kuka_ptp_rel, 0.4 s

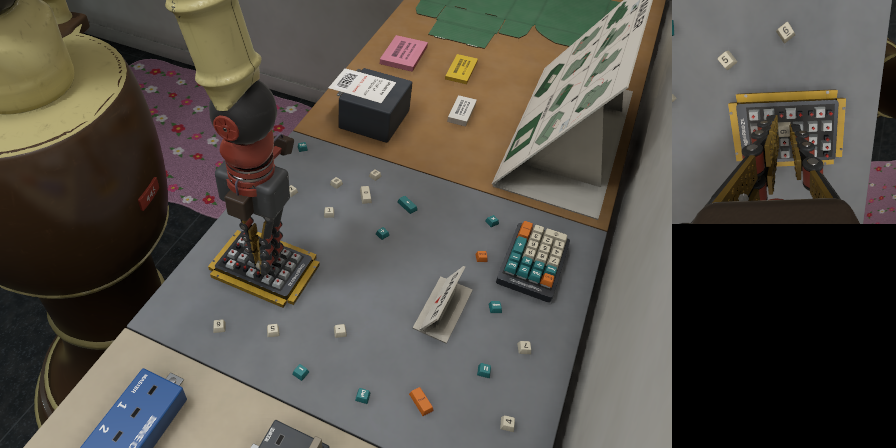R joints 10 16 43 108 0 13 91, 435 -73 46, 0 0 -100, -98 18 0, 14. Torso joints 290. Base. Camera 708 -622 779, -18 65 -74, 96 27 0

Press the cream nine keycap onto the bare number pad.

PTP_REL {A1 0.04, A2 -0.49, A3 -0.07, A4 0.40, A5 0.07, A6 0.07, A7 -0.11}
GRIP(27.3)
